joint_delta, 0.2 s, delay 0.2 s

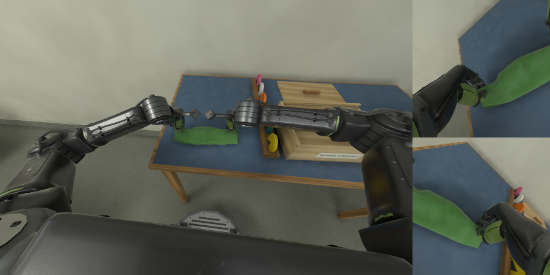R joints 82 30 -93 113 44 -81 84, 478 -51 55, 0 0 -100, 100 6 0, 2, tips 16 40 122, 21 57 125, 4 57 124, -13 55 122, -28 56 109. L joints 55 45 -61 123 37 -91 68, 462 160 54, -2 -2 -100, -100 -6 2, 2, tips 16 -40 122, 21 -57 125, 4 -57 124, -13 -54 122, -27 -55 109. Torso joints 354. Base. Camera 95 9 513, 59 6 -81, 11 -99 0

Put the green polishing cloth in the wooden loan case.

R584526555546637438476498t501513496i500491497m500497500r501497500l501499500 L598463540536617367526498t501488495i500508497m500502499r500499500l500501500 B500500500
